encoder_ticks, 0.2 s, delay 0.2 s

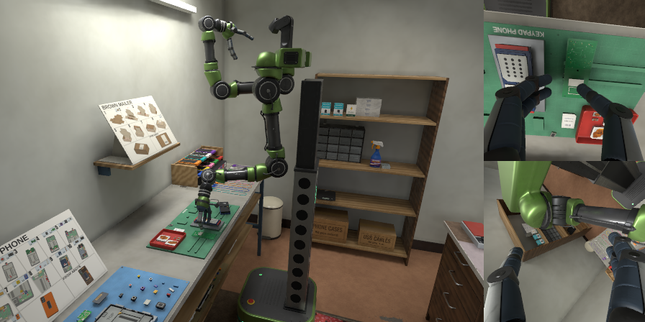R joints -34 80 95 7 101 -3, 305 -111 1762, -57 -42 -71, 50 51 -70, 126, tips 0 -75 146, 12 74 147, -12 74 147. L joints 22 -16 103 -38 -74 -105, 347 386 914, 0 -1 -100, 0 100 -1, 38, tips 0 28 145, 12 -27 146, -12 -27 147. Torso joints 823. Base. Camera -202 1627 1694, 26 -91 -31, -96 -28 2
1661,2955,3131,2127,3192,2011,126,0,-75,146,12,74,147,-12,74,147,2293,1869,3219,1620,1210,853,38,0,28,145,12,-27,146,-12,-27,147,823,0,0,2048

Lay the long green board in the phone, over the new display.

1661,2955,3131,2127,3191,2011,126,0,-75,146,12,74,147,-12,74,147,2345,1871,3185,1618,1269,831,38,0,28,145,12,-27,146,-12,-27,147,823,0,0,2048
